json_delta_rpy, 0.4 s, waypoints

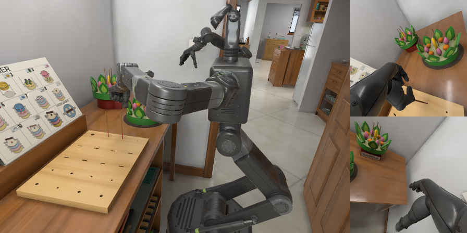R 282 -412 274, 1 0 -100, 93 -37 0, 96, tips 15 -12 123, 21 106 124, 4 106 125, -13 107 122, -28 104 102. L 450 197 175, 6 -10 -99, -71 70 -11, 6, tips 17 -32 106, 18 -62 108, 7 -43 74, -10 -40 66, -21 -39 60. Base. Camera 25 1026 536, 20 -89 -40, -97 -24 5

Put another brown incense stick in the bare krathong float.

{"right": {"position": {"x": 0.1, "y": -0.5, "z": -0.5}, "rotation": {"roll": -0.1, "pitch": 0.1, "yaw": 0.5}}, "left": {"position": {"x": 0.8, "y": 38.3, "z": -15.2}, "rotation": {"roll": 0.3, "pitch": 0.2, "yaw": -0.1}, "thumb": {"thumb_x": 0.1, "thumb_y": 0.2, "thumb_z": 0.0}, "index": {"index_x": -0.6, "index_y": 0.8, "index_z": -0.2}, "middle": {"middle_x": 0.0, "middle_y": -0.1, "middle_z": 0.2}, "ring": {"ring_x": -0.1, "ring_y": 0.1, "ring_z": -0.8}, "little": {"little_x": 0.6, "little_y": -0.5, "little_z": 0.2}}, "base": {"forward": -0.1, "left": 0.2, "turn_left": 0.0}}
